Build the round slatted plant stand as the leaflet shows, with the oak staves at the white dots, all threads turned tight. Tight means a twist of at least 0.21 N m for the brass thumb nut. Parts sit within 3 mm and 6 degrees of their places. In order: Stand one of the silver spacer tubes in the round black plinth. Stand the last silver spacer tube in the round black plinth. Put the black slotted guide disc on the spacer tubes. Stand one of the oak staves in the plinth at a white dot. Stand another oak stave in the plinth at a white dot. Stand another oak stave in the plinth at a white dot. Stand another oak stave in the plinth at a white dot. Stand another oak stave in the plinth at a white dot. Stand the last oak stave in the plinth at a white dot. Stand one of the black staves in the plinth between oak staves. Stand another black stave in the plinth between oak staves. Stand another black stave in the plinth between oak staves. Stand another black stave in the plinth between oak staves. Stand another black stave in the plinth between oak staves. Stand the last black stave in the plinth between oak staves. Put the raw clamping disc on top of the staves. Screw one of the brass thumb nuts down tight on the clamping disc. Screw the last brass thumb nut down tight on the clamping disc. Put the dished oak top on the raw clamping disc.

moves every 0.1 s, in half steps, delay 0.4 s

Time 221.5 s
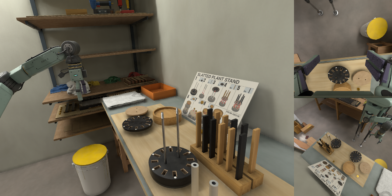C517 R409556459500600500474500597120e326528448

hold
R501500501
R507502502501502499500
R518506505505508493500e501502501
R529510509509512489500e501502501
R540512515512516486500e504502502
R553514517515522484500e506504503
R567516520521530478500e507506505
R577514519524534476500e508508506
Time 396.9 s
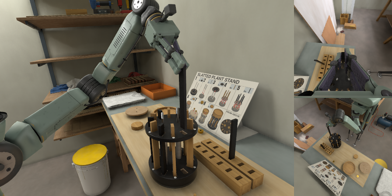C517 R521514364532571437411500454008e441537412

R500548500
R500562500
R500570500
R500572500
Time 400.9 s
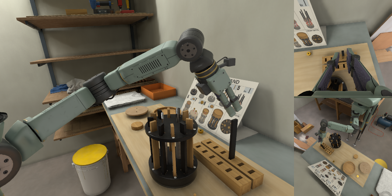C517 R563553375554582516528500404021e452533403

hold
hold
hold
hold
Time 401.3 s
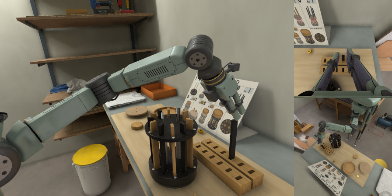C517 R566556376554581523539500408021e455533399

hold
R500518500
R500536500
R500546500
R500540500
R500524500
hold
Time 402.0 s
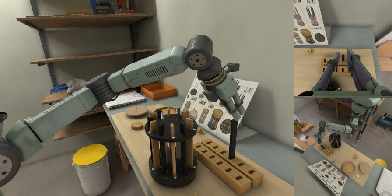C517 R566557375554581523538500408021e455534400

hold
R500500500500500500479
hold
hold
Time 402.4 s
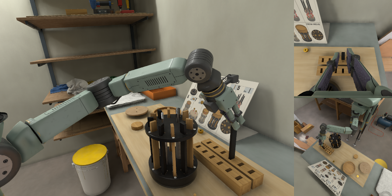C517 R566565375554581523538500408021e454538401

hold
hold
hold
hold
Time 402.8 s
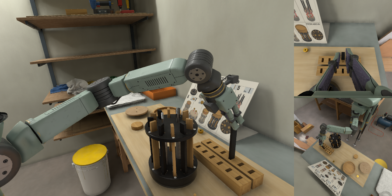C517 R566565375554581523538500408012e454538401

hold
hold
hold
R500480500
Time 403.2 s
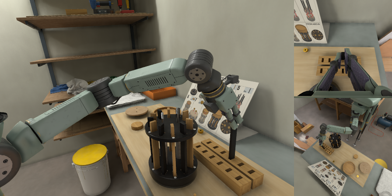C517 R566565375554581523538500408008e454538401

R500454500
R500424500e505472485
R500404500500504500500
R500396500500512500500
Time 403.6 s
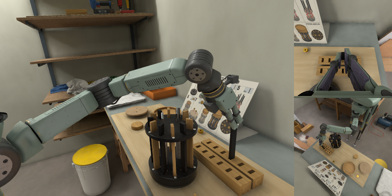C517 R566565375554581523538500408008e454538401

R497390500501522499500
R489392502500526497500
R477396502499526499500
R457406504500524500500
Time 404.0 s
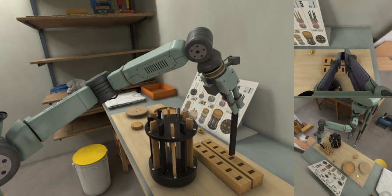C517 R566549375554581521536500407008e455532399

R438412503500522500500
R418430504500520500500
R406448504500520500500
R402470505501520501500
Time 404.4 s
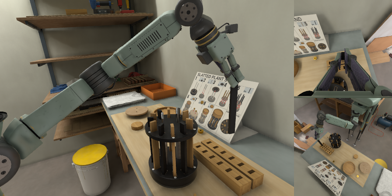C517 R562527376558581511519500402008e454523396

R405486505500518503500e445516547
R423498505499512501500
R449502503499508501500
R474504502
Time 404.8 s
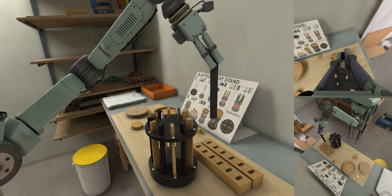C517 R545513376560580503504500400008e443518402

R490502501500502503500
hold
hold
hold
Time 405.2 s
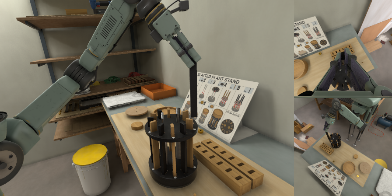C517 R531512377559580498496500400008e433521410

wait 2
R494512500
R492524500
R493526501
R497522500
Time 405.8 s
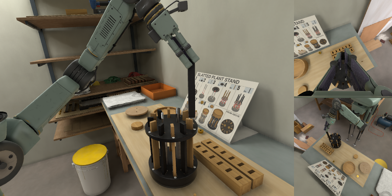C517 R530512377559581497495500400008e433521410

R499524499
R500528500
R500536500
R500548500
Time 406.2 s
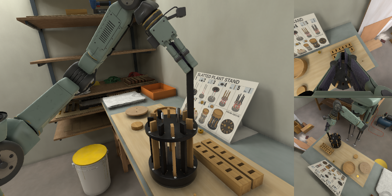C517 R529516377559581498495500400008e431523412

R500560500
R501568501
R500572500
R500572500
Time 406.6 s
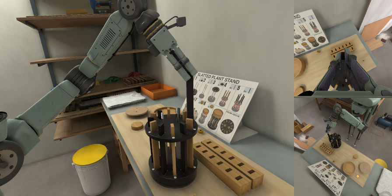C517 R529523377559581498495500400008e430527414

R500574500
R500572500e494548514
R500568500
R500560500
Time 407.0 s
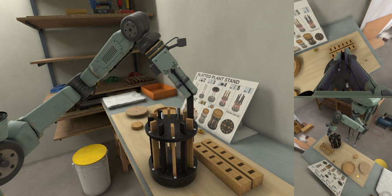C517 R529537377559581498495500400008e428535418

R500548500
R500534500500500500510
R500520500500500500508
hold
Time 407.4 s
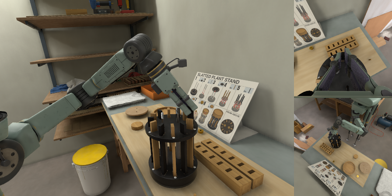C517 R529552377559581498495500400008e426544421

hold
hold
hold
R500480500
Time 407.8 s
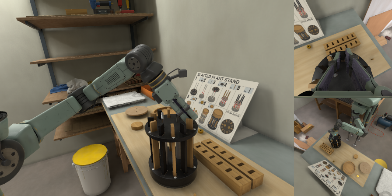C517 R529558377559581498495500400016e425549422

R500460500500500500522
R497452508499498499500
R493460519497494497500
R486474547492488494500
R479480573488484489500
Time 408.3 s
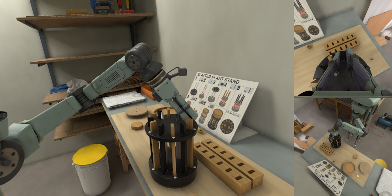C517 R529556377559581497495500400016e425548422

R473486592485480487500
R468486602484476485500
R465486607481474485500
R466486609481474485500e438544513
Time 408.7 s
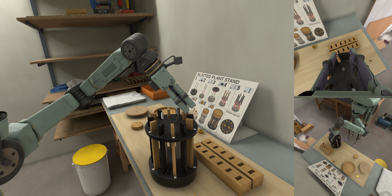C517 R527548384561579498501496400038e422545423

R468486607482474486500
R468486607484474485500
R466484606484476485500
R466486609482474484500
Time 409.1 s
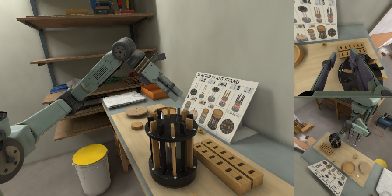C517 R520545405570572499517483403038e409552427

R466488609481474485500
R466490606482474484500
R458498606480476483500
R454510598478476482500
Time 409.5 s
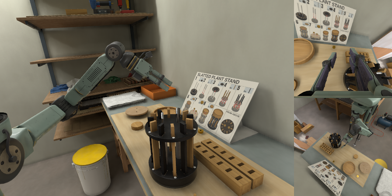C517 R513542428577564504531468410038e398560428

R446528592477478480500e461562490
R439540582477480480500e461574484
R434554573477482480500
R433560563477486480500
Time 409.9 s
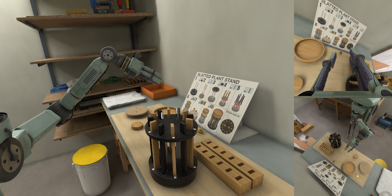C517 R505541450582556509541451423038e390566428

R432564559475486482500
R430566560474486480500
R432564559477486480500
R432566559477486480500
